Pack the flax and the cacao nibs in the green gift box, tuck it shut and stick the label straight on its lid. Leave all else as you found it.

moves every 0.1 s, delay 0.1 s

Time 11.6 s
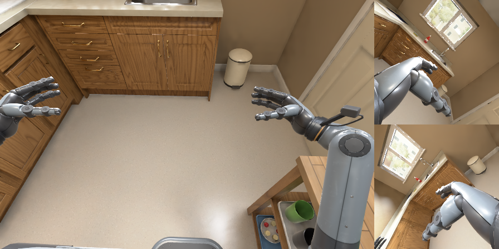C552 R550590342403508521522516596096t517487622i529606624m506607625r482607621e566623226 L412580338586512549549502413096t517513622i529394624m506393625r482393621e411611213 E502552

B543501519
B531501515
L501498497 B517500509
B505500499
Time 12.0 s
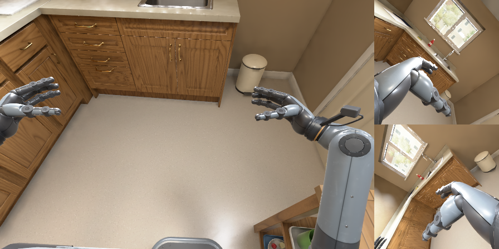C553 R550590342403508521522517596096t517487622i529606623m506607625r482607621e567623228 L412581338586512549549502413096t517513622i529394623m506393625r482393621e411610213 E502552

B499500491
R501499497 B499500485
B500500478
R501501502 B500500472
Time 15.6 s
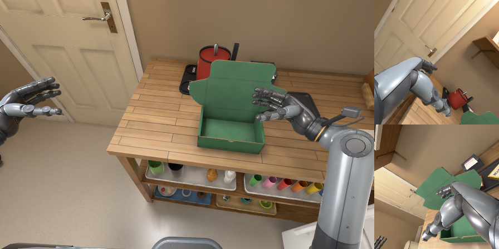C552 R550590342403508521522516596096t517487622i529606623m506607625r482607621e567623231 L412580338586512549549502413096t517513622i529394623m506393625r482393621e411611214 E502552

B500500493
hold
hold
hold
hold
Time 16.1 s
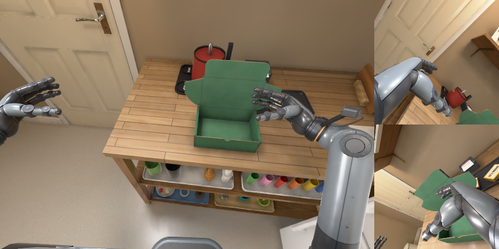C552 R550590342403508521522516596096t517487622i529606623m506607625r482607621e567623230 L412580338586512549549502413096t517513622i529394623m506393625r482393621e411611215 E502552

Rr501487501
Rr503461495
Rr505440469
Rr503451452
Rr501477455
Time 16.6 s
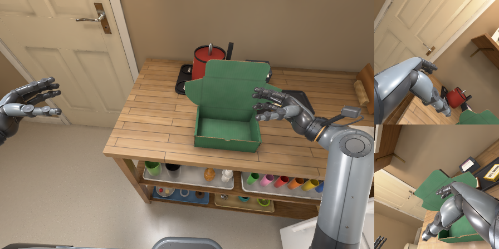C552 R550590342403508521522516596096t517487622i529606623m506607625r486563612e567623230 L412580338586512549549502413096t517513622i529394623m506393625r482393621e411611215 E502552

hold
hold
R505501501500500498500t500501500i500499500m500499500r500500497e509499500 L504497503498501501500t500499500i500501500m500501500r500501500
R512502502501499495500t500506502i499494501m500493500e518497501 L509494507496503502500t500494502i499506501m500507500r501507500
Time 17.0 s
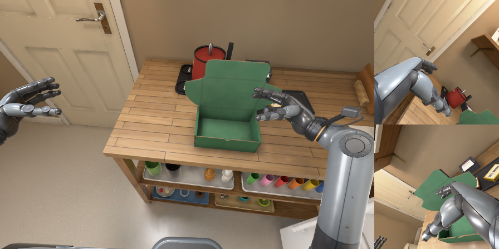C552 R550590342403508521522516596096t517487622i529606623m506607625r487540568e567623230 L412580338586512549549502413096t517513622i529394623m506393625r482393621e411611215 E502552

R522502503502499490500t500512502i499492501m500488500e524495504 L517490514493506504500t500489502i499511501m500512500r501512500
R531503504503499485500t500510501i499493501m500488500 L525486520489507507500t500485501i499514501m500512500r501512500
R539504505505499480500t500504500i499494500m500495500 L533485525485507510500t500488500i499512500m500512500r501512500
R544504506506498477500t500503500i500495500m500497500 L538486527483506511500t500491499i499511500m500512500r501512500
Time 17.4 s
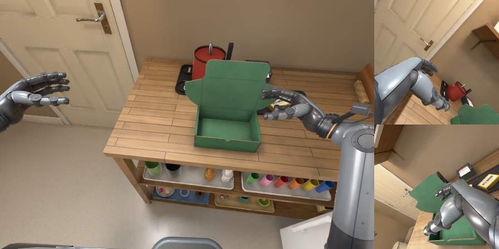C552 R559592343404522520523510597082t517498624i528598625m506596625r487540567e576621232 L419577344589522540542496409080t517501624i528406625m506404625r483405621e401607222 E502552

R544506509506496476500t500503500i500499500m500498500 L540488528483502514500t500490500i499511500m500512500r501512500
R542509513505495476500t500517501i500494501m500491500r500500498 L541491527485497516500t500487500i499512500m500512500r501512500
R538513519504493477500t500501500i500498500m500499500r500500501 L542493525489493517500t500488500i499510500m500511500r501511500
R534516524502491478500m500502500r500500501 L543495523494491518500t500492500i500505500m500505500r500505500
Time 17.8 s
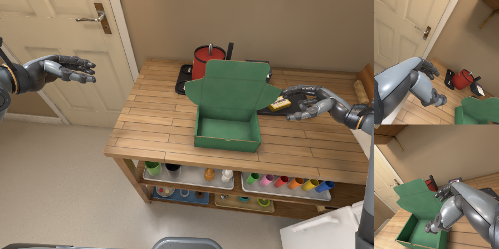C552 R578596347416552518518494598071t517504624i528593625m506591625r487540566e591615238 L436573355583548528541481411051t517488624i526421625m506420625r484420621e385592244 E502552

R529517529501490478500t500493499i500502499 L545499522500491517500t500498500i500503500m500504500r500503500
R524518534501489478500 L544504520505492515500t500502500m500501500
R519517537501488478500i500501500 L544510517511494513500t500494499i500505499m500503499
R514517538500488478500 L544515514515498510500t500498500i500500499m500501500
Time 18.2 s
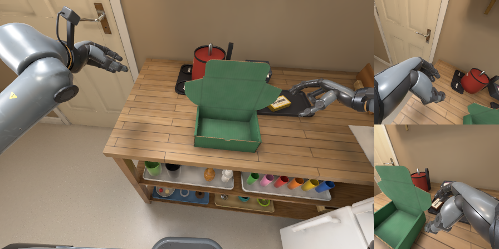C552 R592604359435576508499488599074t517501624i528592624m506592625r487540567e602606252 L454573365564567537556491418038t517481624i526427625m506426625r485426621e382580266 E502552

R510517539501489478500 L542521512518504506500i500499500
R505517541501490478500 L538525512519509502500
R501518542501490477500 L533528512516515500500e511522493
R499519541502491477500 L528527514511519499500e506512495
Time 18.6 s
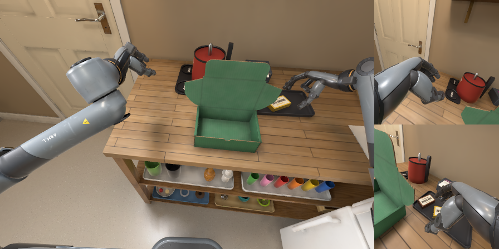C552 R598613376462593499478492597075t517501624i528593625m506592625r487540567e605595270 L472580372559563551553518417035t517479624i526427625m506427625r485427621e391589274 E502552

R499519536503493479500 L522524515506519499500e503503502
R499518529502494482500 L518519514503518500500
R499513520502496486500 L513512510501514501500
R499508512502497491500 L508506507499508501500
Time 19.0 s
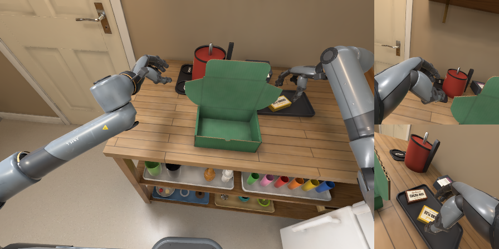C552 R600621391492600498464499593075t517501624i528593625m506592625r487540567e602588284 L484590377571558540529527408036t517479624i526427625m506427625r485427621e393590275 E502552

R498504505 L503502503499504500500
hold
R499500500
hold
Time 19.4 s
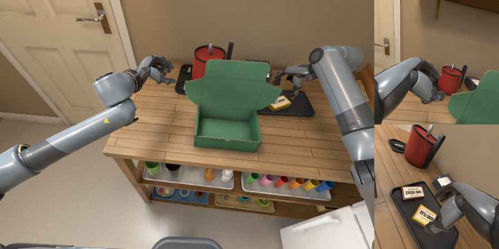C552 R600623394500600500462500592075t517501624i528593625m506592625r487540567e600587286 L486592379574558534522527406036t517479624i526427625m506427625r485427621e392588277 E502552

hold
hold
R501505501
R503511502
R506519503
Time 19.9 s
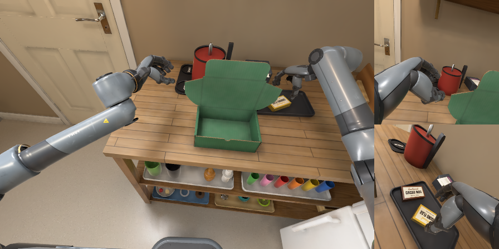C552 R600624395500600500462500592075t517501624i528593625m506592625r487540567e600587286 L486592379574558534522527406036t517479624i526427625m506427625r485427621e392588277 E502552

R508525504
R507527503
R505525502
R503522501
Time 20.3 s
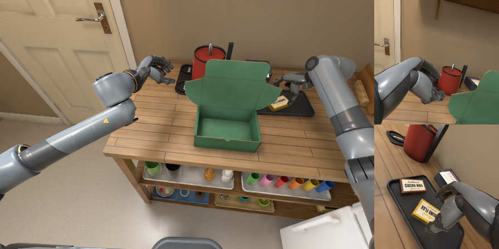C552 R603633396500600499462500592075t517501624i528593625m506592625r487540567e597588288 L486592379574558534522527406036t517479624i526427625m506427625r485427621e392588277 E502552

R501519500
R499514500
R500510500
hold
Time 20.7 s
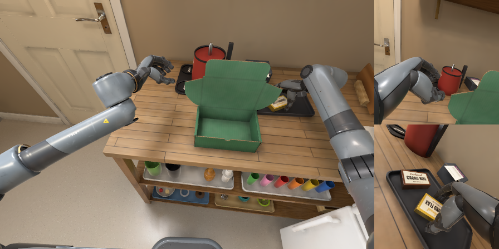C552 R603642396500600500462500592075t517501624i528593625m506592625r487540567e595589289 L486592379574558534522527406036t517479624i526427625m506427625r485427621e392588277 E502552

R500501499
Rt500503500i500497500m500497500
Rt500505500i500495500m500495500
Rt500505500i500495500m500495500
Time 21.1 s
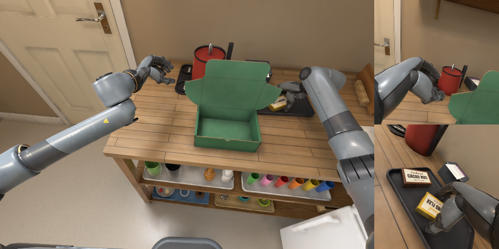C552 R603643396500600500462500592074t517502624i528592625m506592625r487540567e595590289 L486592379574558534522527406036t517479624i526427625m506427625r485427621e392588277 E502552

Rt500505500i500495500m500495500
Rt500504500i500495500m500495500
Rt500504500i500495500m500495500
Rt500504500i500495500m500495500
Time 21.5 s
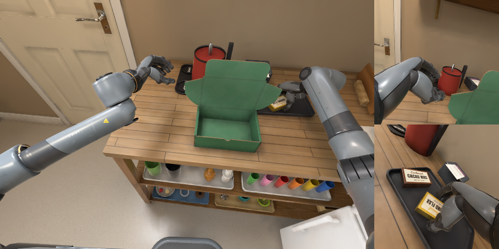C552 R603643396500600500462500592061t517508624i527585625m506585625r487540567e595590289 L486592379574558534522527406036t517479624i526427625m506427625r485427621e392588277 E502552

Rt500504500i500495500m500495500
Rt500504500i500495500m500495500
Rt499500500i500499500m500499500
Rt500506500i500498500m500498500r500500499
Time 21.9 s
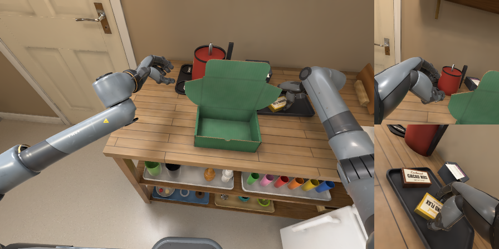C552 R603643396500600500462500592053t517510624i527580625m506580625r487540567e595590289 L486592379574558534522527406036t517479624i526427625m506427625r485427621e392588277 E502552

Rt501513499i500495500m500495499r500500497
Rt501517498i499493499m500493498
Rr500500497
Rt501517498i499491499m500491498r500500497
Rt501516498r500500497
Rr500500497
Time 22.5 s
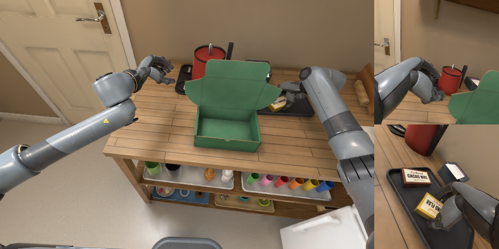C552 R603643396500600500462500592050t517513624i526579625m506579624r487540563e595590289 L486592379574558534522527406036t517479624i526427625m506427625r485427621e392588277 E502552

Rr500500497
R500497500
R500494498500501500500r500501498
R500487494500503501500
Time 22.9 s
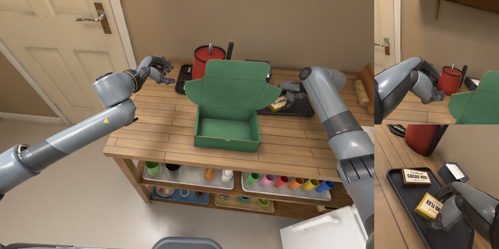C552 R603643396500600500462500592050t517513624i526579625m506579625r487540559e595589289 L486592379574558534522527406036t517479624i526427625m506427625r485427621e392588277 E502552

R500482488501506501500
R501478478501510501500r500501499
R501479467501513502500
R500482459501515502500
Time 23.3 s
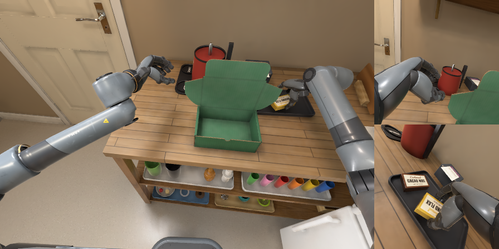C552 R603636391499600501470499595050t517513624i526579625m506579625r487541558e600593280 L486592379574558534522527406036t517479624i526427625m506427625r485427621e392588277 E502552

R498488454501516502500
R494491452501515502500
R489493452501512502500e499518453
R482492455500509501500
